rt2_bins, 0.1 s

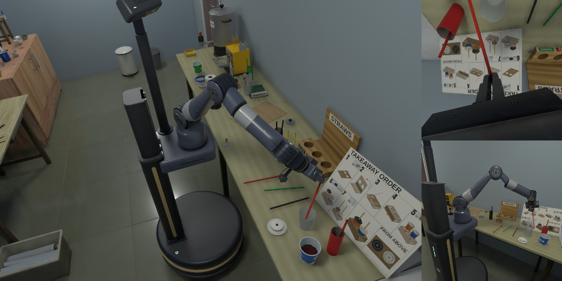R 456 -546 1048, 64 -12 -75, -14 95 -27, 7. Base. Camera -84 -1216 1938, 15 76 -63, 95 -28 -11

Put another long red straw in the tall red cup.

0 127 116 134 133 116 119 236 128 128 128
